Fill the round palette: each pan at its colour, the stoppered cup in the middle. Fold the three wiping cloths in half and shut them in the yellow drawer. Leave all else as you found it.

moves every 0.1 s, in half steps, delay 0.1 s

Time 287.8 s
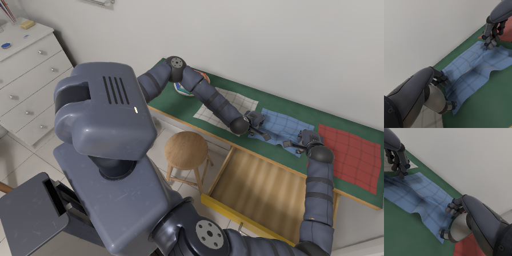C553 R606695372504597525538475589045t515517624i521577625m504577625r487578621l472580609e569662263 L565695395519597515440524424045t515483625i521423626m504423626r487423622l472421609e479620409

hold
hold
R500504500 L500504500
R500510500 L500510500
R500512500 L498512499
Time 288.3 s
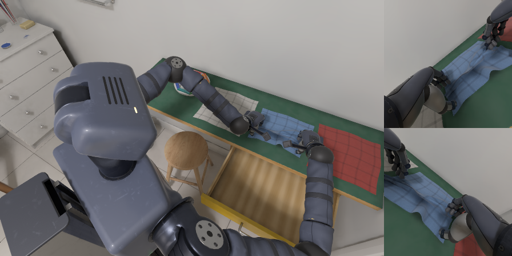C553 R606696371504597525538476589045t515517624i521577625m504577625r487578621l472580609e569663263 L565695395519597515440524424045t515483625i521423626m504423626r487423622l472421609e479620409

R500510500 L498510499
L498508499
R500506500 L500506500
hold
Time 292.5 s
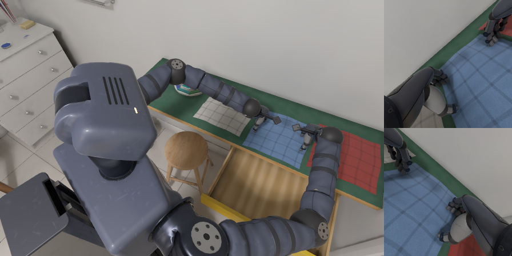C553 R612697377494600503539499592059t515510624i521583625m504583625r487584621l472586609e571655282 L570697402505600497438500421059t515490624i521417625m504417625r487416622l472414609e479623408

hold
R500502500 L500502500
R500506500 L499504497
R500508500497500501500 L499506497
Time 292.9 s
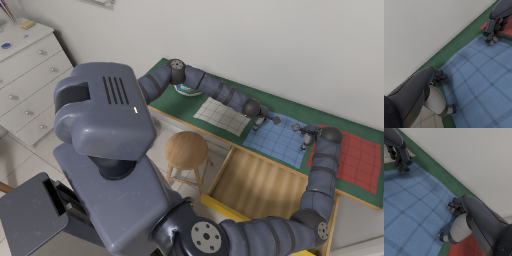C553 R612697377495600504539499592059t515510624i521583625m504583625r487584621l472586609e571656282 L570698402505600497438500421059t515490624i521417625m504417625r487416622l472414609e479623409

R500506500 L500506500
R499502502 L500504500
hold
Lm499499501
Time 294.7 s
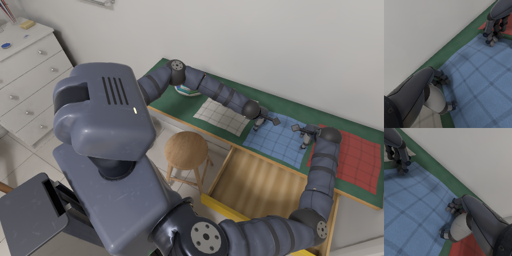C553 R612698377495600503539499592047t515518624i521577625m504582625r487576622l473578609e570656283 L570698402505600497438501422044t516479624i521423625m504418625r487423622l472422610e480623408

Rt500504500i500499500m500498500 Lt500491498i500507499m500509499r500506500l500505500
R498508499t501511498i500496499m500496500 Lt500494499i500506499m500509499r500506500l500505500
R502500501500500500500t501517497i499493499m500494500r500499500l500499500 L502500501500500500500t499513503i500497501m500503501r500500499l500500499
Rt501515497i499493499m500493500r500498500l500498500 Lt499506503i500499501m500499501r500502500l500503500
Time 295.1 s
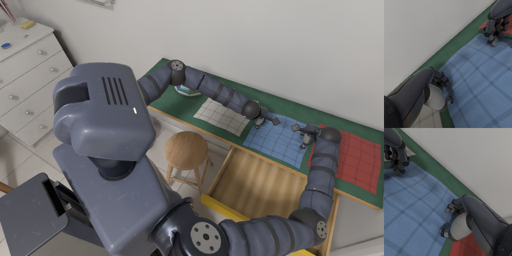C553 R613698377495600503539499592040t515522624i521572625m504581625r487573622l473575609e570656283 L570699402505600497438501421019t516464621i521433624m504427624r487430622l472427610e480624408

Rt500510498i500494499m500493499r500496500l500497500 L500500500t500496500i500503500m500500501r500503500
Rt500506498i500494499m500493499r500495500l500495500 Lt501485497i500508499m500501500
Rt500505499i500495499m500494499r500495500l500495500 Lt501486496i500508498m500503499r500503500l501503500
Rt500501500i500498500m500497500l500496500 Lt499514502i500492501m500500501r500495500l500495500
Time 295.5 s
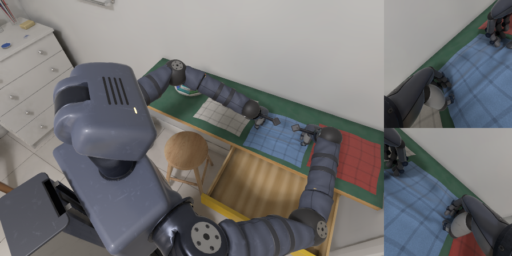C553 R613698377495600503539499592015t516538621i521563624m504573624r487569621l473571609e570656283 L570698402505600497438501421017t516464622i521435624m504428625r487432622l472430610e480623408

Rt500496502i500501501r500497500l500497500
Rt499494503r500497500l500497500 Lm499498501
Rt499494502i500502501m500500501
Rt500496502r500498500l500498500 Lm499498501
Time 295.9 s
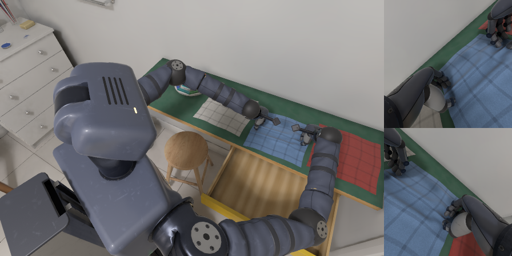C553 R613698377495600503539499592015t516536622i521562624m504570624r488565621l473567609e570656283 L570698402505600497438501421033t515476624i521428625m504429625r487428622l472425610e480623408

Rt500497501m500499501 Lt500502500m500498501
Rr500499500l500499500 Lm500497501
Rr500499500l500499500
R500502500t500499500r500499500
Lm500497501
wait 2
Lm500496501
Rt500499501
hold
R500498500t500499500 L501498503
R500494500m500499500r500499500l500499500 L501492503
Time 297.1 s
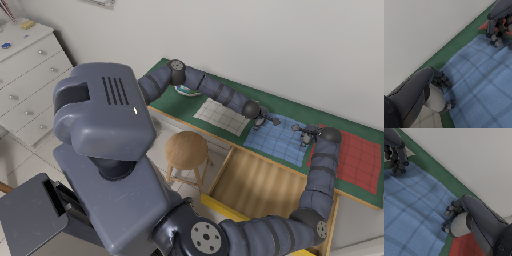C553 R613698377495600503539499592022t515530625i521564625m504570625r488562621l473564609e570656283 L570698402505600497438501421036t515479624i521428625m504428625r487427622l472425610e480623408

R500492500i500500501 L500492500m500497501
Lm500501500
Rt500492500i500508500m500504500r500508500l500509500 Lm500503499
L500498500
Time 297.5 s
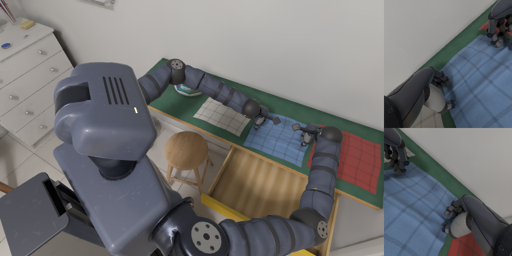C553 R613697377495600503539499592022t515529624i521564626m504569625r488561621l473564609e571655283 L570697402505600497438501421037t515479624i521428625m504425626r487427622l472425610e479623409

Rm500503500r500508500l500508500
Rt500499500i500501500m500499500 Lt500501500i500499500m500499500r500498500l501498500
Rt500496500i500503500m500502500r500506500l499505500 L499500497t500503500i500497500m500497500r500497500l501497500
R498498499 L496500495
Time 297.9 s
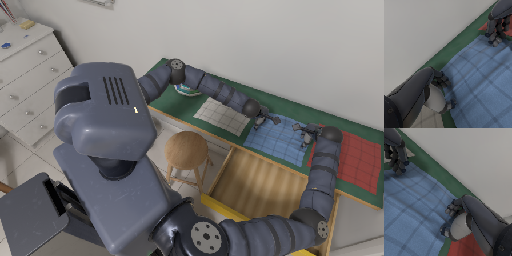C553 R613697377495600503539499592034t515522624i521571625m504572625r488571622l473573610e571655283 L570697402505600497438501421038t515479624i521427625m504427625r487426622l472424610e479623409

R497498498m500503500 L494500494
R498500496499500502500l500501500 L494500494
L496500495497500501500
hold
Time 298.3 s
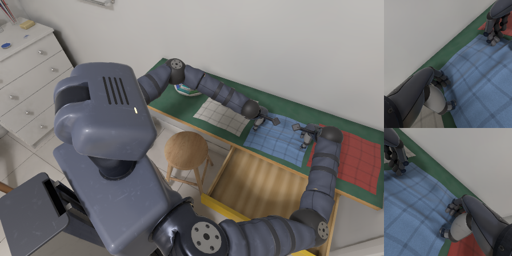C553 R612697377495600503539500592041t515519624i521574625m504575625r487575622l472577609e571655282 L569697401505600497438501421042t514482624i521425625m504425625r487424622l473422610e479623409

L500500500500500500500
hold
hold
R500504500 L499502497
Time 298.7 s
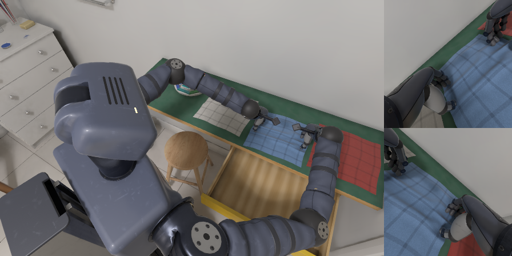C553 R612697377494600503539500592041t515519624i521574625m504575625r487575622l472577609e571655283 L569697400505600497438500421042t514482624i521425625m504424625r487424622l473422610e479623409

R500506500 L499506497
R498508499 L498508499
R500508500501500498500 L500508500
hold
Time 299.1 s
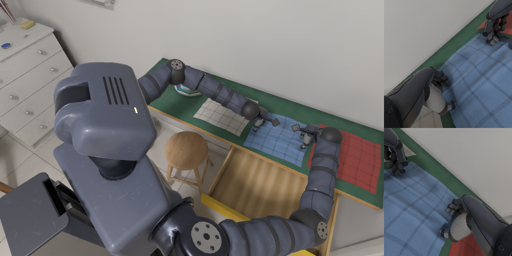C553 R612698377494600503539500592041t515519624i521574625m504575625r487575622l472577609e570656283 L569698400505600497438500421042t515482624i521425625m504425625r487424622l473422610e479623409

hold
hold
Rt500504500i500497500m500496500r500496500l500497500 Lt501496500i500504500m500504500r500504500l500502500
Rt500508500i500493500m500493500r500493500l500493500 Lt501489500i500511500m500511500r500511500l500510500
Rt500505500i500499500m500499500r500495500l500495500 Lt501495500i500502500m500501500r500505500l500505500
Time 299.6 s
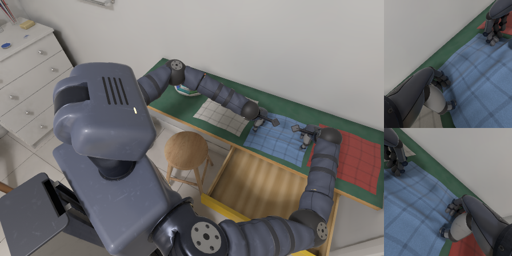C553 R612698377495600503539499592040t515519624i521574625m504574625r488574622l472576609e570656282 L569698400505600497438501421041t515481624i521426625m504425625r487425622l473423610e479624409

Rt501509498i500497499m500497499r500496500l500495500 Lt500492499i500503499m500503499r500504500l500505500
R499504497t501511498i500495499m500496499r500496500l500496500 Lt500489498i500505499m500504499r500503500l500504500
Rr500497500
hold
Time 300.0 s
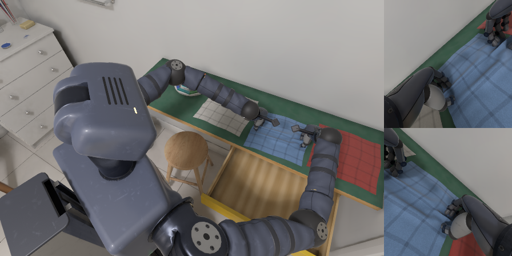C553 R613698377495600503539499592025t516530623i521568624m504572625r488567622l472569610e570656282 L569698400505600497438501421025t515470623i521433625m504429625r487433622l473431610e479624409

Rt500503499i500498500m500495500r500498500l500498500 Lt500496499i500503499m500504500r500503500l500503500
Ri500498500r500498500l500497500 Li500503499m500504500
Rt500502500i500498500m500495500r500497500 Lt499507502i500500501m500503501r500499500l500499500
Rt500502500i500498500l500498500 Lt500507502i500497501m500499500r500501500l500500499
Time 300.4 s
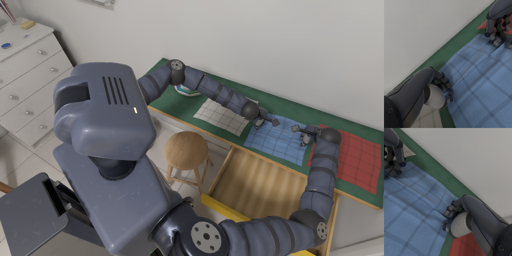C553 R613698377495600503539499592015t516536622i521563624m504568625r488564621l472566610e570656282 L569698400505600497438501421013t516463622i521437624m504433625r487437622l473435610e479624409

Ri500498500m500496499r500498500l500498500 Lt500501501i500499500m500501500l500501500
R500500500500500500500t500502500i500498500m500495499r500498500l500498500 L500500500500500500500t501492498i500503499m500502499r500502500l500502500
Rt500502500i500498500 Lt501491498i500505499m500503500
Rt500502500i500498500r500498500l500498500
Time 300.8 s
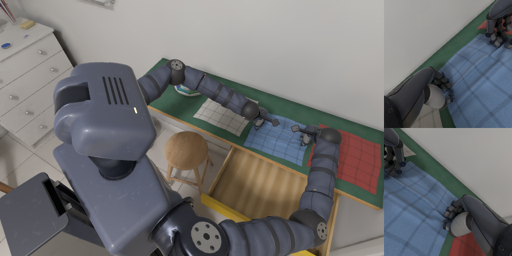C553 R612698377495600503539499592010t516538622i521561624m504564624r488561622l472563610e570656282 L569698400505600497438501421013t516463622i521437624m504433624r487438622l472436609e479623409

Rt500503500i500498500m500498500r500498500l500498500 Lt500497499m500502500r500501500l500501500
Ri500498500m500497500r500498500l500498500 Lt500498500i500502500r500502500l500502500
Rt499500500i500499500m500498500r500498500l500498500 Lt499511503i500496502m500501501r500497500l500497500
Rt499498501m500498500r500498500l500498500 Lt499512503i500496501
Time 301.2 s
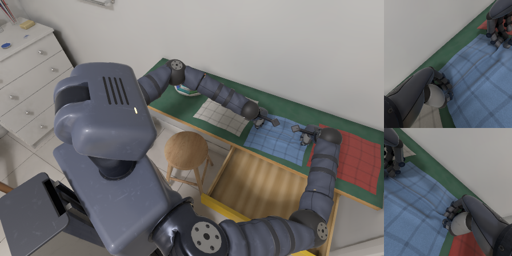C553 R613698377495600503539499592005t516540622i521559624m504562624r488559622l473561610e570656282 L569698400505600497438501421006t516459621i521440624m504436624r487439622l472437609e479623409

Rt499496501i500501500r500498500l500498500
Ri500501501
Rt500497501r500499500l500499500
Rt500498501m500500501r500499500
Rt500498501l500499500
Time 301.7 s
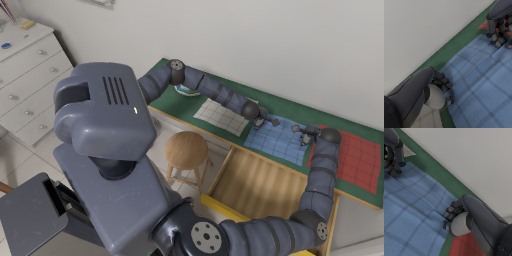C553 R613698377495600503539499592009t515537623i521560625m504560624r488557622l473559610e570656282 L569698400505600497438501421019t515470624i521436625m504436625r487435622l472433609e479623409

Rr500499500
Rr500499500l500499500
Rr500499500l500499500 Lm500499500
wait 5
R500492500 L500492500
R500486500 L500486500
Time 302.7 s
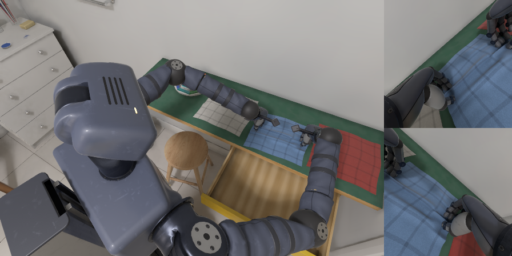C553 R613698377495600503539499592010t515535624i521560625m504560625r488555622l473557609e570656282 L569698400505600497438501421019t515470624i521436625m504436625r487435622l472433609e479623409

R500488500 L500488500
Rt500495500i500505500m500504500r500510500l499509500
R500498500 Lm500501500
Rr500507500l500508500
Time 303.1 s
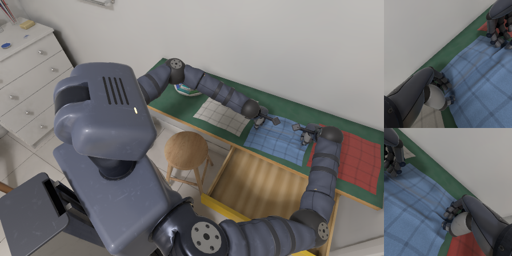C553 R612696377495600503539499592013t515534624i521561625m504561625r488557622l472559610e571655282 L569696400505600497438501421020t515471624i521436625m504435625r487435622l472433609e479622409

Rt500496500i500503500m500503500r500505500l500505500 Lt500505500i500495500m500496500r500495500l500495500
R498500499503500499500t500495500i500504500m500504500r500505500l500505500 L500500500501500498500t500513500i500487500m500487500r500489500l500487500
R498500496506500499500 L498500499504500498500r500489500
R499500494507500497500m500502500 L497500498505500496500r500492500
